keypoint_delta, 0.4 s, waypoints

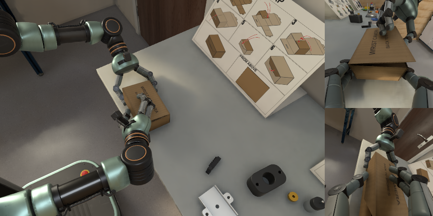R -89 629 392, -12 41 90, 73 -58 36, 45, tips 0 -32 145, 12 30 147, -12 31 147. L -84 675 465, 41 47 -78, -88 0 -47, 88, tips 0 52 145, 12 -53 146, -12 -53 147. Base. Camera 1500, -1 85 52, 100 1 0

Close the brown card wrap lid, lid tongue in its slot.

R502502500502497502496503499t500503499i500500500m500500500 L499500500513500506488500491t500486500i500508501m500515500 B500500500
